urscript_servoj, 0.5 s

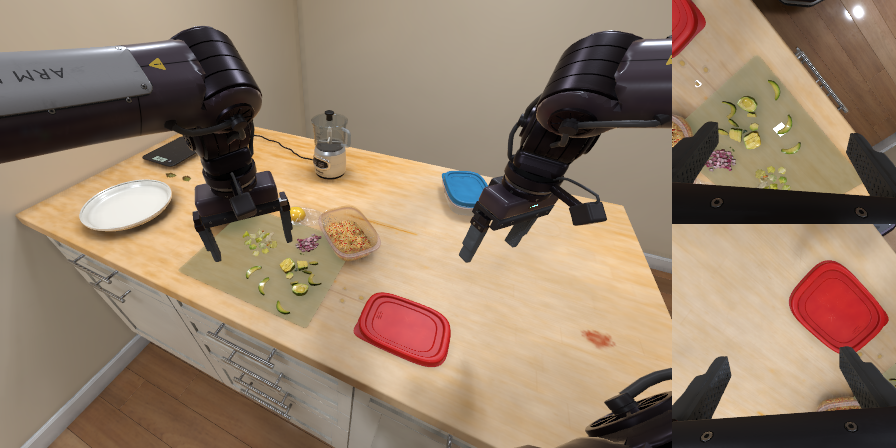R joints 6 132 -5 120 -65 37 123, 374 -399 235, 3 4 -100, -4 100 4, 93. L joints 124 3 -112 77 -76 37 162, 515 -19 238, 1 -3 -100, 0 100 -3, 110. Torso joints 787. Camera 135 -31 595, 70 -26 -66, -34 -94 0
servoj([0.1040, 2.3024, -0.0820, 2.0958, -1.1288, 0.6496, 2.1512]) # right
rq_move(40) # right
servoj([2.1643, 0.0580, -1.9634, 1.3390, -1.3344, 0.6536, 2.8226]) # left
rq_move(0) # left
set_torso([0.787])

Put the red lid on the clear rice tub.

servoj([0.4438, 2.1252, -0.5035, 2.1605, -0.9388, 0.5591, 1.8800]) # right
rq_move(199) # right
servoj([2.0513, 0.1604, -1.8851, 1.3948, -1.1595, 0.5071, 2.8916]) # left
